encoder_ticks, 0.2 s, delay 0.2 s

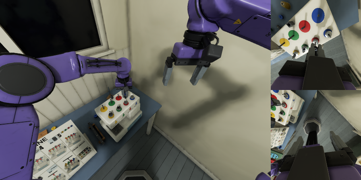R joints 152 41 69 98 7 -134 105, 389 -170 1267, 0 0 -100, 0 -100 0, 94. L joints 138 -1 32 78 0 -77 59, 548 53 1034, 0 0 -100, 5 -100 0, 12. Torso joints 744. Base. Camera 133 -2 1466, 73 -2 -68, -3 -100 0
3775,2518,2833,3164,2131,519,3241,94,3617,2033,2408,2941,2047,1175,2719,12,744,0,0,2048

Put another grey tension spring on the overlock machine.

3774,2518,2832,3163,2131,519,3240,94,3599,2028,2399,2951,2030,1210,2709,0,744,0,0,2048
